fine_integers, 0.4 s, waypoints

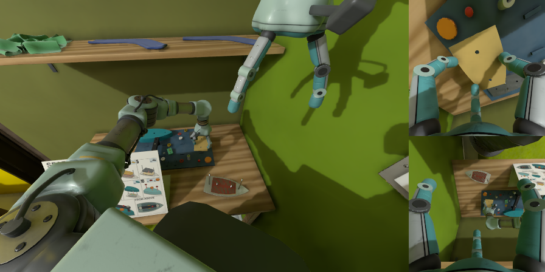R 383 22 556, 0 0 -100, 0 100 0, 142, tips 0 -82 147, 71 41 147, -71 41 147. L 611 269 79, 0 0 -100, -48 88 0, 78, tips 0 51 147, 35 -26 146, -38 -27 146. Base. Camera 114 24 678, 64 31 -70, 42 -91 -1
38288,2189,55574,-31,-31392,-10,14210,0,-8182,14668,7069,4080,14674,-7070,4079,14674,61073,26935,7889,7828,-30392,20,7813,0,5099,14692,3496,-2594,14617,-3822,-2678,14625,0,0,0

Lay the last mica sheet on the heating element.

38253,2205,55584,-30,-31407,-23,14210,0,-8180,14669,7067,4080,14675,-7068,4078,14675,54342,19944,12157,-1583,-31404,-20,6358,0,2837,14297,1773,-1018,14009,-1720,-1007,13991,5,6,1
